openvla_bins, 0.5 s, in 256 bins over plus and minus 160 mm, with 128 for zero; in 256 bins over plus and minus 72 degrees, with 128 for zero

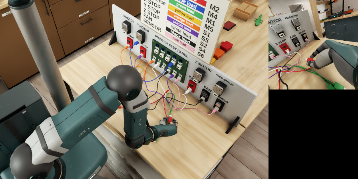R 166 140 1098, 27 -31 91, 95 23 -20, 5, tips 16 31 125, 16 58 126, 7 43 68. Base. Camera 1009, -1 -62 -78

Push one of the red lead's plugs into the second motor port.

126 145 150 128 128 128 0 128 128 128 128 128 128 128 128 128 128 128 128
